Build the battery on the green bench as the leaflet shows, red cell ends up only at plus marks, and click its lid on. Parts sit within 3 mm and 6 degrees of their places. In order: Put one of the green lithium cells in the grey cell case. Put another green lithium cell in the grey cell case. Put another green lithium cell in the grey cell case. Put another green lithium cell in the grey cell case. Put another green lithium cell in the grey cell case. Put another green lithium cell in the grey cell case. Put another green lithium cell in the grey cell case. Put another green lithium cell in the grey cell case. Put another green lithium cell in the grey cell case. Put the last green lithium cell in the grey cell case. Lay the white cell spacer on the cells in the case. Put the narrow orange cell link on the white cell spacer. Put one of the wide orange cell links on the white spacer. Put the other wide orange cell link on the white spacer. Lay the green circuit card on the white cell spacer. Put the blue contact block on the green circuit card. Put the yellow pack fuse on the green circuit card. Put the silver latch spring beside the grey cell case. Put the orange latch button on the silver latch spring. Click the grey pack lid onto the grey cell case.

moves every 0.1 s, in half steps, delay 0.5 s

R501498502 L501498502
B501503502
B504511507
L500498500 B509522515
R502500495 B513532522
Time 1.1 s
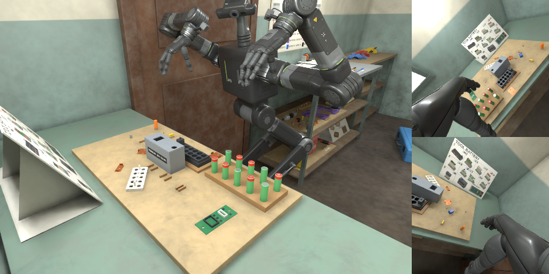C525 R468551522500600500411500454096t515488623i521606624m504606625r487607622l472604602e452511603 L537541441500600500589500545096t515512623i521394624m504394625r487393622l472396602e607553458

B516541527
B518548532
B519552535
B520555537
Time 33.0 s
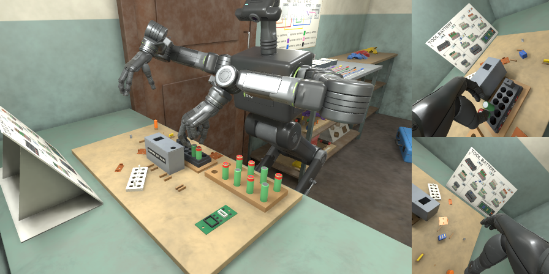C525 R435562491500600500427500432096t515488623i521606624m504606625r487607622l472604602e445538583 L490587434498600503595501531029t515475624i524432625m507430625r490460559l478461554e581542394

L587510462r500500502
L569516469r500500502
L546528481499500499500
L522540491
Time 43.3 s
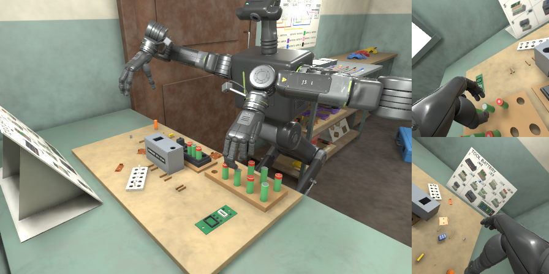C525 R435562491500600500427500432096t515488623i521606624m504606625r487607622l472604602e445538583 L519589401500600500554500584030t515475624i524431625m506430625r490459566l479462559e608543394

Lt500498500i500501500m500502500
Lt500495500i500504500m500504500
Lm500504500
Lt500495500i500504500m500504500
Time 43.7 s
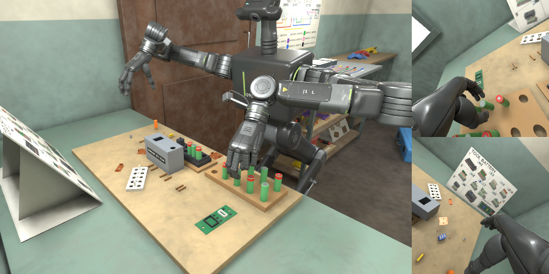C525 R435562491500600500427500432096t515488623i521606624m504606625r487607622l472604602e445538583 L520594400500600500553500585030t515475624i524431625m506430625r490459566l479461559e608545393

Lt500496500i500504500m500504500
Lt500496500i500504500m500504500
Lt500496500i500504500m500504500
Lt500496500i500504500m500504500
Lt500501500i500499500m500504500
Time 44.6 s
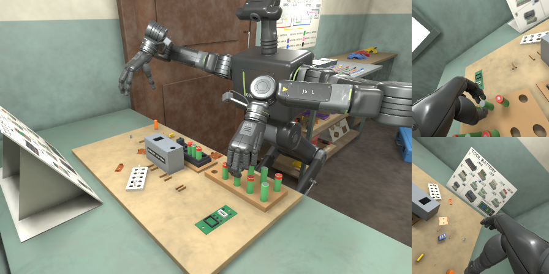C525 R435562491500600500427500432096t515488623i521606624m504606625r487607622l472604602e445538583 L520594400500600500553500585014t515467625i524438625m506439625r490459566l479461559e608545393

hold
Lt501495499r500500497l501500497
Lt501494499i499506499r500500497
L501494501t501493498i499506498l501499498
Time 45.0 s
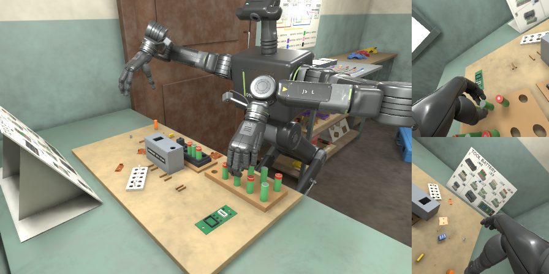C525 R435562491500600500427500432096t515488623i521606624m504606625r487607622l472604602e445538583 L520594400500600500553500585014t515468625i524437626m506443626r490459566l479461559e608545393

L501468501t501492498i499506498m500502499r500500497l500500498
L499436501r500500497l500500498
L488412513500502500500i499506498l500500498e483458503
L475408532500504500500r500499497l500499498e463452504
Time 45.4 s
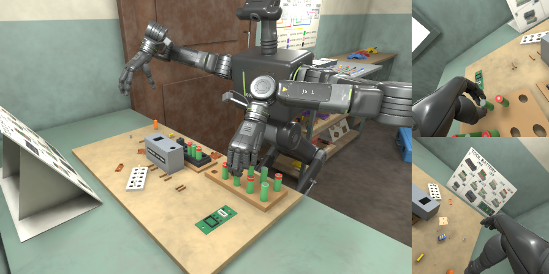C525 R435562491500600500427500432096t515488623i521606624m504606625r487607622l472604602e445538583 L520594400500600500553500585010t515466624i524438626m506443624r490459563l479461557e608545393

L454422553500512500500t502492497l500499498e441452504
L441448568500520500500t502491497i499507498e428462506
L432470579500524500500r500499498l500499499
L428480583500524500500l500499499
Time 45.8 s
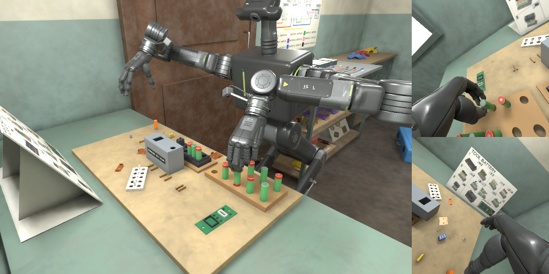C525 R435562491500600500427500432096t515488623i521606624m504606625r487607622l472604602e445538583 L520588400500600500553500585010t514465624i524438626m506443624r490459560l479461555e608543394

L430488585500522500500
L428490583500522500500t503491498r499499499e410480522
L428490583501522501500e411480529
L429490582500522503500t503491497e419484530
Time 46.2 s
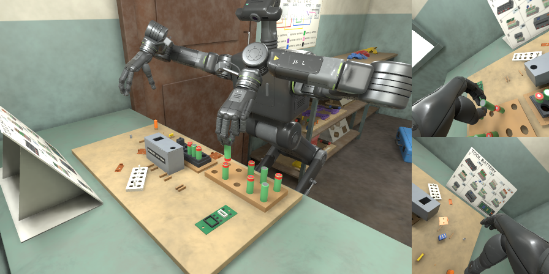C525 R435563491500600500427500432096t515488623i521606624m504606625r487607622l472604602e445538583 L512574409500600500559500581009t514465624i524438625m506443624r490459557l478459552e598534394

L436498575500520503500t502490497i498508498m499502499e424494530
L449514562500518500500e437504525
L468536539i498509497e459520511
L486554517501504501500e477524503
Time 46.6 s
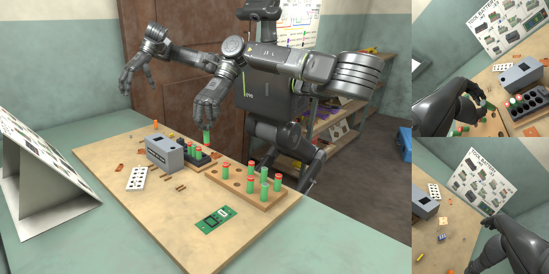C525 R435563491500600500427500432096t515488623i521606624m504606625r487607622l472604602e445538583 L497571426501600500571500570009t514465624i524438626m506443624r490458556l478459551e579530398

L499562504t503491497e491530495
L503556500
L506536500
hold
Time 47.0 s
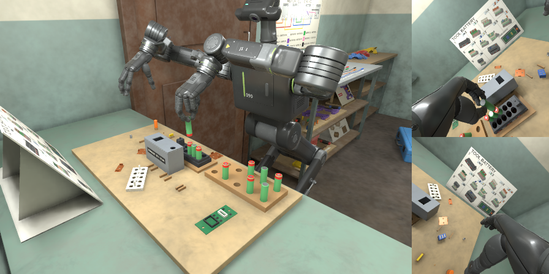C525 R435562491500600500427500432096t515488623i521606624m504606625r487607622l472604602e445538583 L482572442501600500581499558009t514464624i524438626m506444624r489457556l478458551e562529404

L503500500
hold
hold
hold
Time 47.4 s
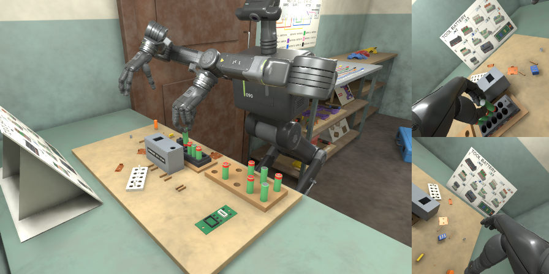C525 R435562491500600500427500432096t515488623i521606624m504606625r487607622l472604602e445538583 L481584443500600501582499558008t514464624i524438626m505444624r489457556l478458551e560534403

hold
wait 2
L504498499499500504500
L507498493500500511500
L507502493502500513500i498510497m501500500
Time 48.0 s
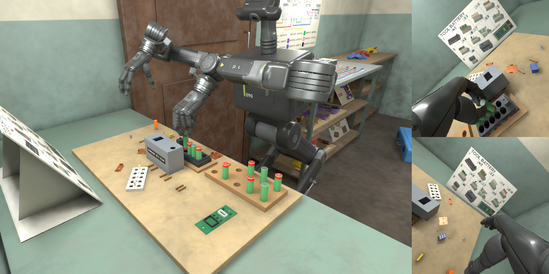C525 R435562491500600500427500432096t515488623i521606624m504606625r487607622l472604602e445538583 L481585443500600500582500558008t514464624i524438626m505444624r489457556l478458551e560535403

L506506497
L504508501
L503508500
L503508500
L503508500
L503510500
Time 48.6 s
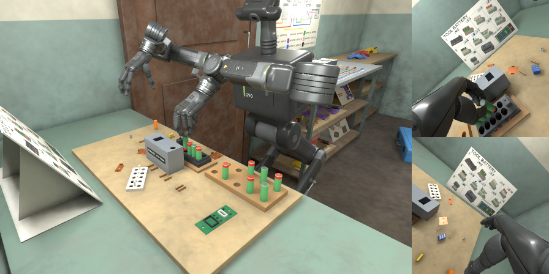C525 R435562491500600500427500432096t515488623i521606624m504606625r487607622l472604602e445538583 L482586442494600501581504558009t514465624i524438626m506444624r489457556l478458551e563536401

L503510500
L503510500
L503508500
L503508500
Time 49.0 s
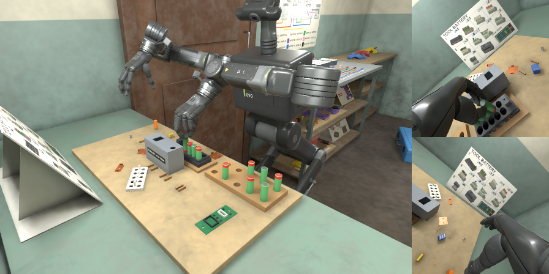C525 R435562491500600500427500432096t515488623i521606624m504606625r487607622l472604602e445538583 L482588442494600501581505558009t515465624i524438626m506444624r489457556l478458551e563537401

L503508500
L503510500
L503510500
L503508500
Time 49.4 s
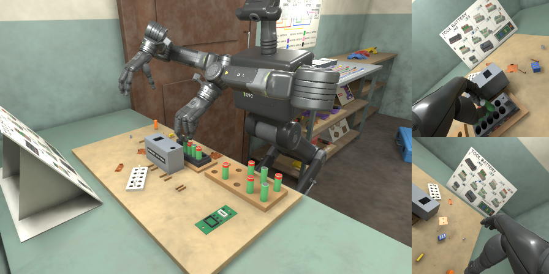C525 R435562491500600500427500432096t515488623i521606624m504606625r487607622l472604602e445538583 L482590442494600501581504558009t515465624i524438626m506444624r489457556l478458551e563539401

hold
hold
hold
Lt501495499i499505498
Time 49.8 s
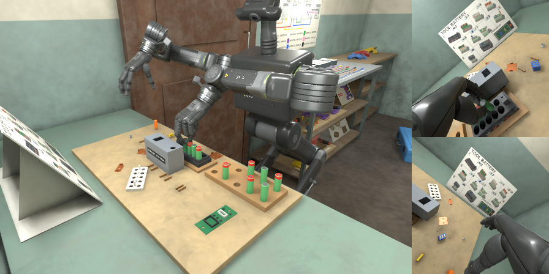C525 R435562491500600500427500432096t515488623i521606624m504606625r487607622l472604602e445538583 L482592442494600501581505558009t515465624i524438626m506444624r489457556l478458551e563540401

Lt500501500i500501500
Li500499500m500499500
Lt500502500i500498500m500498500
Lt500502500i500498500m500497500
Lt500503500i500497500m500497500
Lm500497500
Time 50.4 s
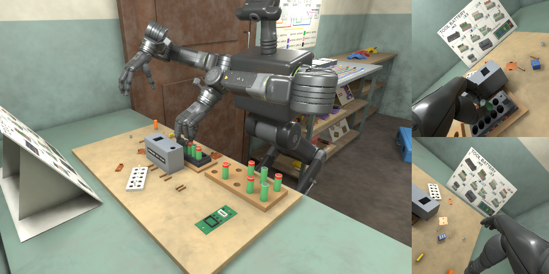C525 R435562491500600500427500432096t515488623i521606624m504606625r487607622l472604602e445538583 L482593442494600501581505558011t514466624i524437626m506444624r489457556l478458551e562541401

Li500499500
Lt501501500m500498501r500501502l500500501
Lt501501500i500501500m500497501r500501504l501502503
L506482497t501506500i500497499m500493501l501502505
L511450491500498500500t500506500r500501506l500501503
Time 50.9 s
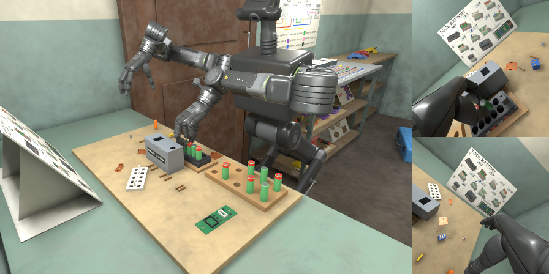C525 R435562491500600500427500432096t515488623i521606624m504606625r487607622l472604602e445538583 L482593442494600501581505558016t514469624i524434626m506440624r489457556l478458551e562541401

L528442471499492499500m500495500l500500502e531466494
L553464442500480497500r500500503l500500502e556478482
L573490418501472496500m500499500r500500502e576492476
L582502409500470494500r500500502l501500502
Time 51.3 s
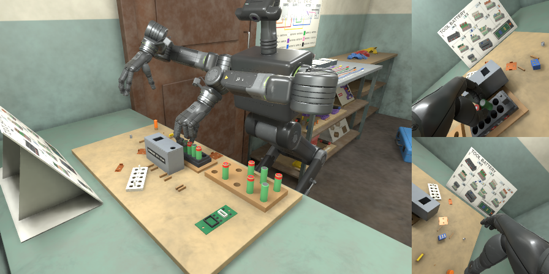C525 R435562491500600500427500432096t515488623i521606624m504606625r487607622l472604602e445538583 L482593442494600501581504558019t515470624i524434626m507437625r490458558l478460553e563540401

L580502411500470494500
L580504414500470494500r500500502l501500502
L572506419500472494500r500501501e580512486
L564514431500476497500e568510493
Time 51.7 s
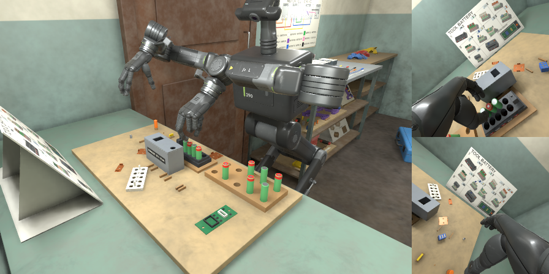C525 R435563491500600500427500432096t515488623i521606624m504606625r487607622l472604602e445538583 L489585435495600500576504565029t515475624i524431625m507431625r490459563l478460557e573536398

L546526450500482497500
L524540475
L508538494
L501522501
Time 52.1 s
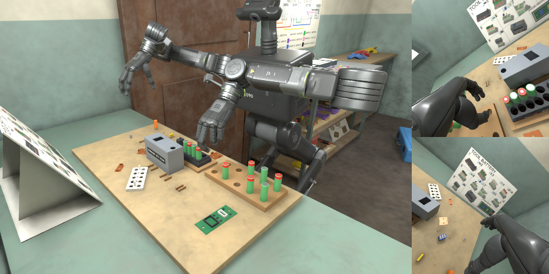C525 R435562491500600500427500432096t515488623i521606624m504606625r487607622l472604602e445538583 L503586419498600500563501578030t515476624i524431625m507431625r490459565l479460558e586538394

hold
hold
hold
Lt500496500i500504500m500504500
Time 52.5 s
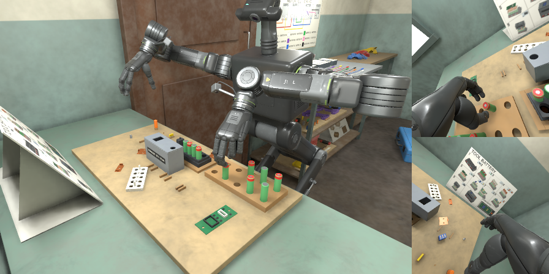C525 R435562491500600500427500432096t515488623i521606624m504606625r487607622l472604602e445538583 L512591408500600500552500585030t515476624i524431625m507431625r490460566l479460559e597541393

hold
Lt500496500m500504500
Lt500496500i500504500m500504500
Lm500504500
Lt500497500i500504500m500504500
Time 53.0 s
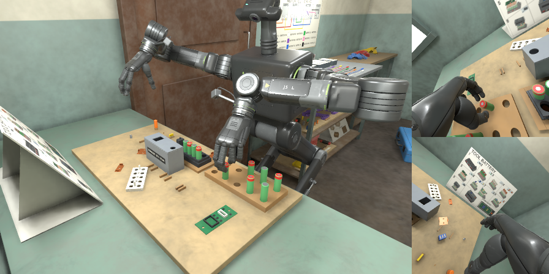C525 R435562491500600500427500432096t515488623i521606624m504606625r487607622l472604602e445538583 L512594408500600500553500585030t515476624i524431625m507431625r490460566l479460559e596542393

Lt500497500i499504500m500504500
Lt500496500i499504500m500504500
Lt500501500i500502500m500505500
Li500499500m500505500
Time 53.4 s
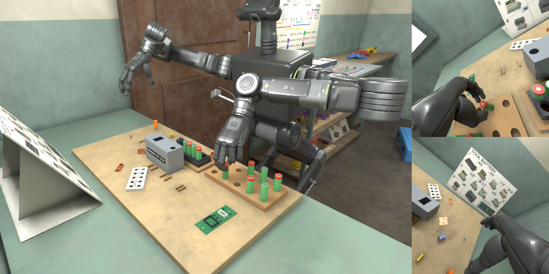C525 R435562491500600500427500432096t515488623i521606624m504606625r487607622l472604602e445538583 L512594408500600500553500585019t515470624i524436625m507436625r490460566l479460559e596542393

Lt500497500i500501500m499500500
Lt501491498i499503499m500500499r500500499l500500499
Lt501490498r500500497l500500497
Lt500494498m500502499
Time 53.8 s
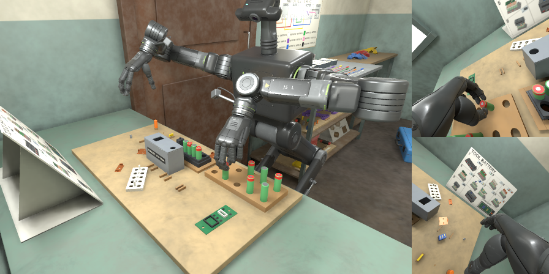C525 R435562491500600500427500432096t515488623i521606624m504606625r487607622l472604602e445538583 L512594408500600500553500585013t515468624i524439625m507441625r490460566l479460559e596542393

Lt500494498i499504499m500503499r500500497
Lt501493498i499505499m500504498r500500497l501499498
L501480501l501499498
L501446501t501492498r500500497l501499498
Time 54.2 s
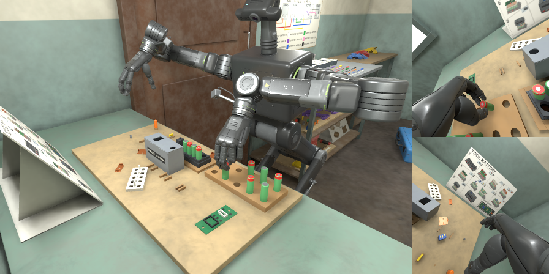C525 R435562491500600500427500432096t515488623i521606624m504606625r487607622l472604602e445538583 L512594408500600500553500585012t515468625i524439625m506442625r490460566l479460559e596542393

L489420514500504500500r500499497l500500498
L472410534500510500500l500500498e468450511
L452426556500516500500t501491498r500499497l500500498e442452514
L436450572500522500500l500499498e425462517
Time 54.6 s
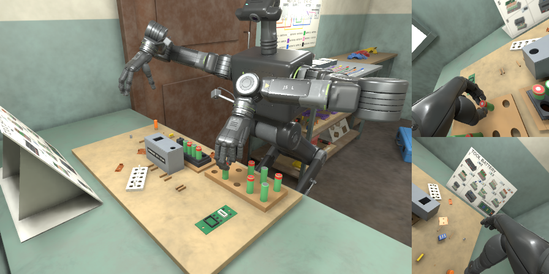C525 R435562491500600500427500432096t515488623i521606624m504606625r487607622l472604602e445538583 L512593408500600500553500585011t515467624i523440626m507442625r490460561l479460555e596542393

L428470583500524500500i500505498r500499498e411476520
L425476586500526500500e409478526
L427480588500526500500e412478531
L427478588500526500500r500498499
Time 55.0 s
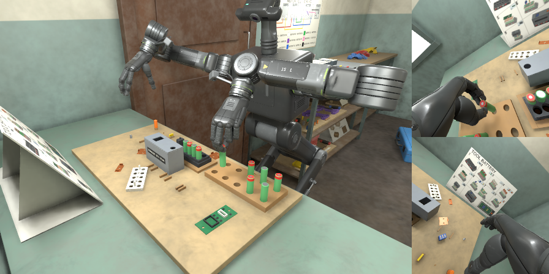C525 R435562491500600500427500432096t515488623i521606624m504606625r487607622l472604602e445538583 L507578414500600500558500582011t515467624i523440626m507442625r490459558l478459553e591534395

L431482583500524503500t501491497i498506498
L438496573500522503500t501490497m499504499
L453518555501518501500
L477544530
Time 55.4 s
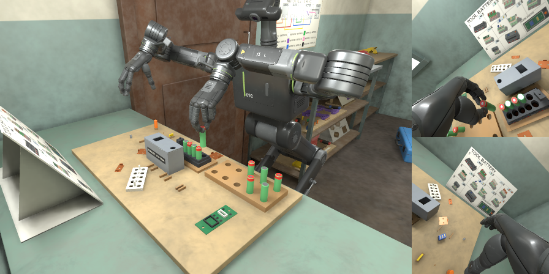C525 R435563491500600500427500432096t515488623i521606624m504606625r487607622l472604602e445538583 L494573429501600500569500572011t515467624i524440625m507442625r490459556l478458551e577530398

L493560510m500504498e483528500
L501562501e493526496
L504546501
L504522501
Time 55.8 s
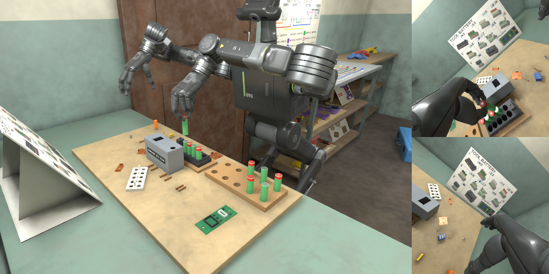C525 R435562491500600500427500432096t515488623i521606624m504606625r487607622l472604602e445538583 L480571445500600499580500560010t515466624i524439625m506443625r490457556l478458551e561527406

hold
hold
hold
hold
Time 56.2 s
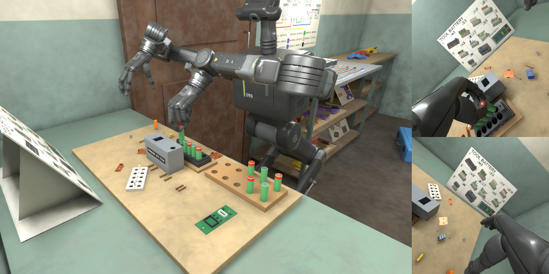C525 R435562491500600500427500432096t515488623i521606624m504606625r487607622l472604602e445538583 L477584447500600500582500558010t515466624i523440625m506443625r490457556l478458551e556533406

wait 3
L503498497500500503500
L503500494
L504504493501500504500
L504506496
L503508497
L501510501
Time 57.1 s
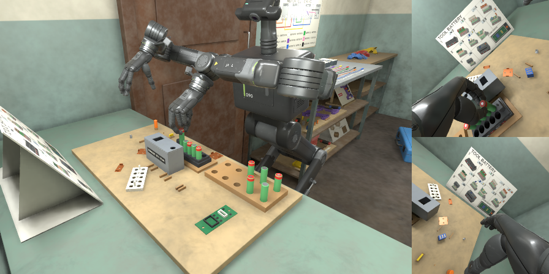C525 R435562491500600500427500432096t515488623i521606624m504606625r487607622l472604602e445538583 L477585447500600500582500558010t515466624i523440625m506443625r490457556l478458551e556534406

L501510501t500490497i499507498m500503499
L503498500
hold
hold
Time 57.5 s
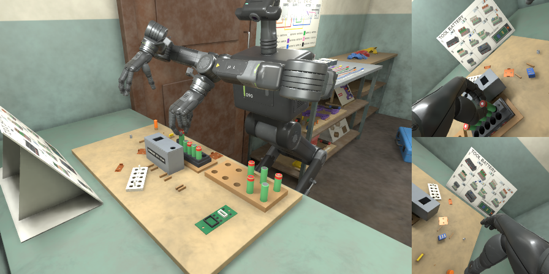C525 R435562491500600500427500432096t515488623i521606624m504606625r487607622l472604602e445538583 L478586446498600501582501558010t515466624i523440625m506443625r490457556l478458551e557535405

L503498500
hold
hold
L503494500
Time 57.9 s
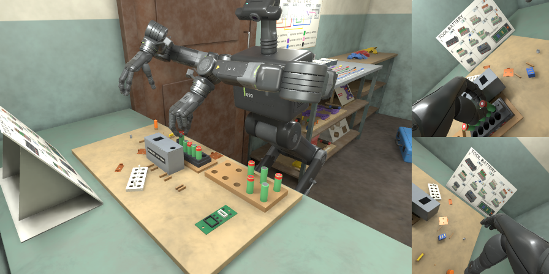C525 R435562491500600500427500432096t515488623i521606624m504606625r487607622l472604602e445538583 L478587446498600501582501558010t514466624i524440625m506443625r490457556l478458551e557535405

L501490501
L503486503
L503488506
L503492506
hold
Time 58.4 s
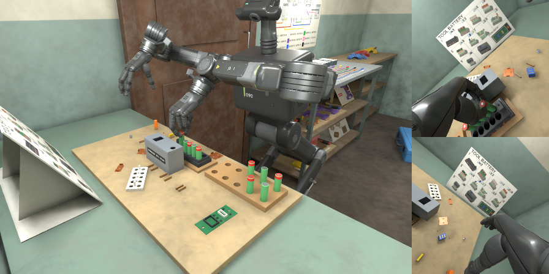C525 R435562491500600500427500432096t515488623i521606624m504606625r487607622l472604602e445538583 L478587446498600501582501558010t514466624i524440625m506443625r490457556l478458551e557535405

hold
hold
hold
hold
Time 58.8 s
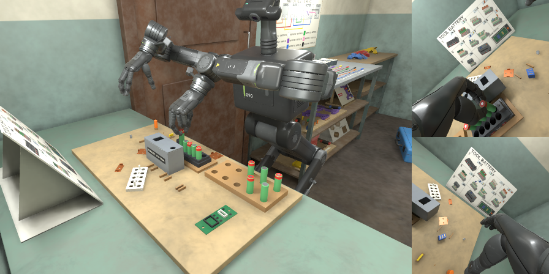C525 R435562491500600500427500432096t515488623i521606624m504606625r487607622l472604602e445538583 L478585447498600501582501558010t514466624i524440625m506443625r490457556l478458551e557534405

hold
L503500497
L504502496
L504504496
L503506497
L503508500t502490497
L503508500
L503508500
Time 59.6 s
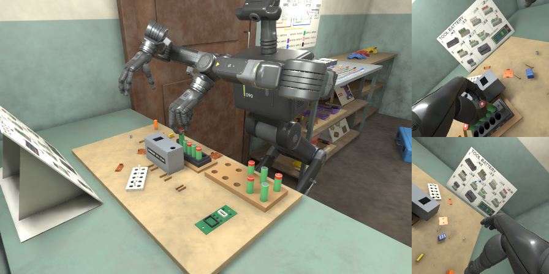C525 R435562491500600500427500432096t515488623i521606624m504606625r487607622l472604602e445538583 L478585447498600501582501558010t514466624i524440625m506443625r490457556l478458551e557535405

L503508500
L503510500
L503510500
L503510500
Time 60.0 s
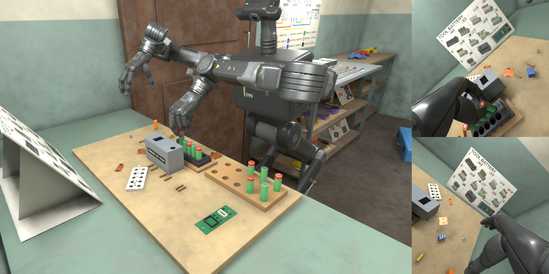C525 R435562491500600500427500432096t515488623i521606624m504606625r487607622l472604602e445538583 L478587446498600501582501558010t514466624i524440625m506443625r490457556l478458551e557536405

L503508500
L503508500
L503510500
L503510500
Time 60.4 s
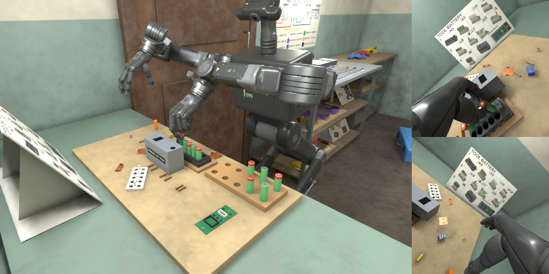C525 R435562491500600500427500432096t515488623i521606624m504606625r487607622l472604602e445538583 L478589446498600501582501558010t514466624i524440625m506443625r490457556l478458551e557537405

L503510500
L503506500
hold
L503498500
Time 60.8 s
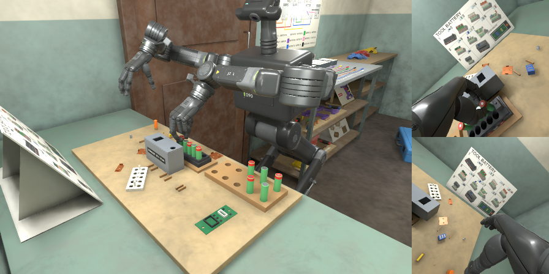C525 R435562491500600500427500432096t515488623i521606624m504606625r487607622l472604602e445538583 L478591446498600501582501558010t514466624i524440625m506443625r490457556l478458551e556538405

hold
hold
hold
hold
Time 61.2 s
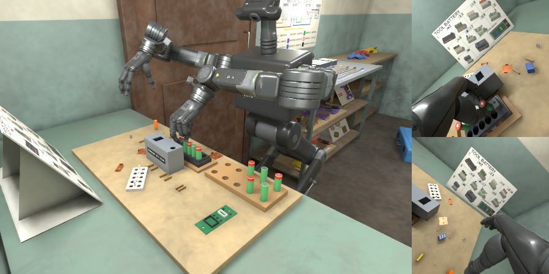C525 R435562491500600500427500432096t515488623i521606624m504606625r487607622l472604602e445538583 L478593446498600501582501558010t514466624i524440625m506443625r490457556l478458551e556539404

hold
Lt502493498i499505498m500503499
Lt501497499i500502499m500501499
Lt500501500i500499500m500499500
Li500499500m500498500
Lt500502500i500498500m500498500
Lt500502500i500497500m500497500
Lt500504500i500496500m500497500
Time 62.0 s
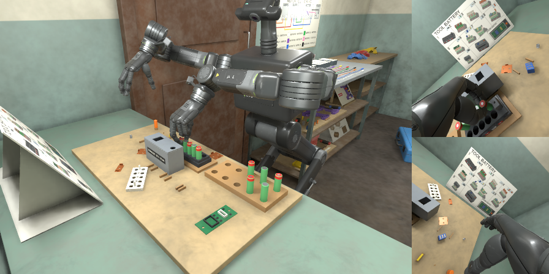C525 R435562491500600500427500432096t515488623i521606624m504606625r487607622l472604602e445538583 L478593446498600501582501558011t515467624i524440625m506443625r490457556l478458551e556539404

Lt500502500i500498500m500495500r500501502l500501501
Lr500502504
Lr500501503l501503503
L503492500t500502500i500498500m500496500l501502503
L507468496t500505500i500496500m500494500r500500502l501501505
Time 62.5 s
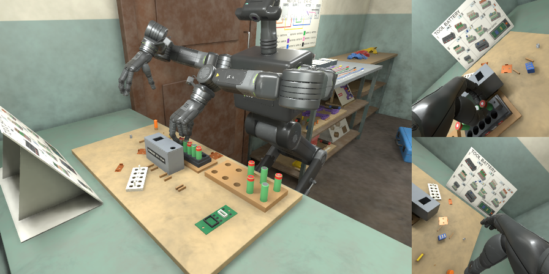C525 R435562491500600500427500432096t515488623i521606624m504606625r487607622l472604602e445538583 L478593446498600501582501558015t515469624i524437625m506440625r490457556l478458551e556540404

L518442490500502500500
L546450469500506500500r500500502
L575474450500512500500r500500502l500500502
L592496439499516499500l500500502e616504454
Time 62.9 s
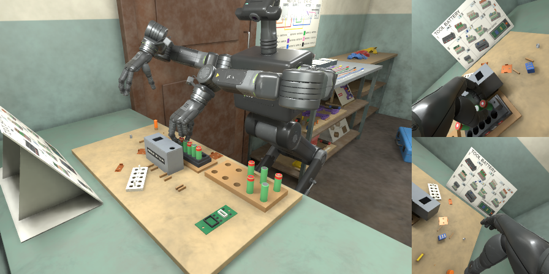C525 R435562491500600500427500432096t515488623i521606624m504606625r487607622l472604602e445538583 L478593446498600501582501558021t515471624i524435625m506436625r490458559l478461553e556539404

L595500436499516499500m500501500r500500502
L594500437500514500500r500500502
L595502439501514499500
L595502439500516497500r500500502
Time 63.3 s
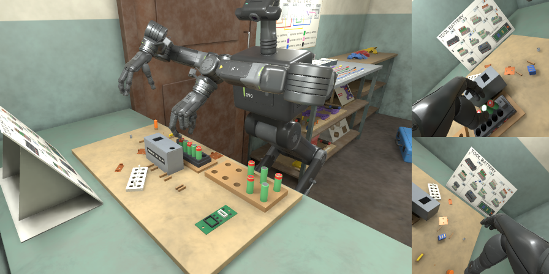C525 R435562491500600500427500432096t515488623i521606624m504606625r487607622l472604602e445538583 L481585444498600501583501556030t514476624i524431625m506430625r490458561l479461557e561536402

L594502437500516497500r500501501
L594502437499514499500
L592502439499514499500r500501501
L578510448500512500500
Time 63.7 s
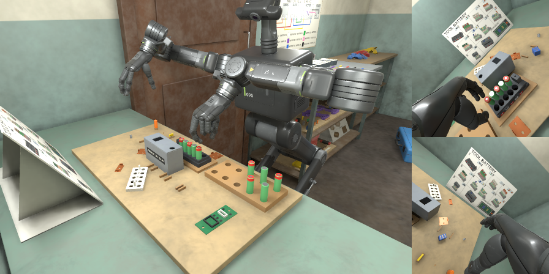C525 R435562491500600500427500432096t515488623i521606624m504606625r487607622l472604602e445538583 L502585430498600500589502546030t514476624i524431625m506431625r490458564l479461559e593540393

L560520461501510499500
L535534478
L514542491
L503530500
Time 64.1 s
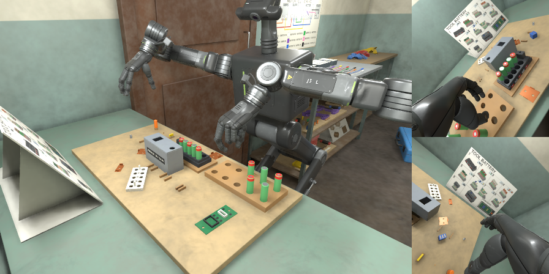C525 R435562491500600500427500432096t515488623i521606624m504606625r487607622l472604602e445538583 L518586418499600500593501538030t514476624i524431625m506431625r490459565l479461559e614544394

hold
hold
hold
hold
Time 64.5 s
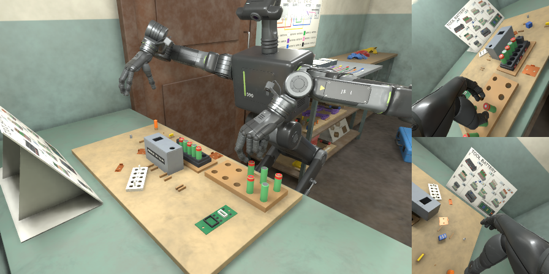C525 R435562491500600500427500432096t515488623i521606624m504606625r487607622l472604602e445538583 L531591410500600500595500531030t514476624i524431625m506431625r490460566l479461559e631550400

hold
L499498501
hold
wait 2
Lt501495500i500505500m500504500
